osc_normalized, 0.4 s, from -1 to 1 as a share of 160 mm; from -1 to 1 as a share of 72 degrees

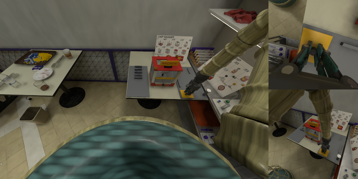R 615 -514 40, 0 0 -100, 100 -3 0, 18. Base. Camera 123 0 766, 58 1 -81, 1 -100 0

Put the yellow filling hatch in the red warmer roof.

[0.002, -0.004, 0.188, 0.000, 0.000, 0.000, 1.00, 0.000, 0.000, 0.000]
